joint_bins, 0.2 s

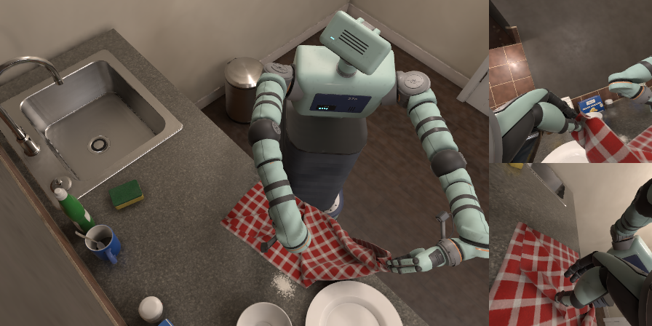R joints 122 37 -124 46 -106 159 -66, 567 -214 53, -6 5 -100, -95 -30 5, 30, tips 13 18 105, 18 60 107, 3 61 106. L joints 98 33 -26 34 134 -78 -6, 724 62 215, -4 -73 -68, -64 54 -55, 0, tips 12 -32 106, 18 -44 106, 4 -43 108. Torso joints 159. Camera 1025 -306 1159, -51 -1 -86, -5 100 2

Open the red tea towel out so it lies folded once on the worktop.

133 126 119 126 128 135 118 165 128 128 128 127 131 127 128 127 128 128 128 128 129 128 128 128 1 128 128 128 128 128 128 128 128 128 128
